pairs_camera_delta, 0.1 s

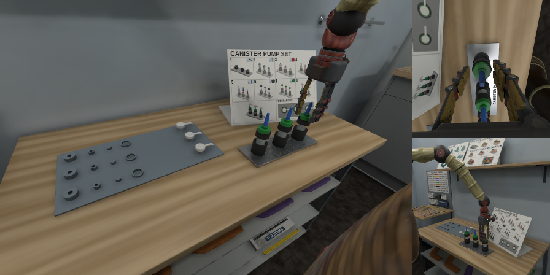R 353 -87 651, -5 81 58, 49 53 -69, 52. Base. Camera 397, 6 -82 -57

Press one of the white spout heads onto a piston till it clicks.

position x=+0 y=-4 z=-3 rotation rx=+0.0 ry=+0.0 rz=+0.1 | base forward=+0 left=+0 turn_left=+0.0
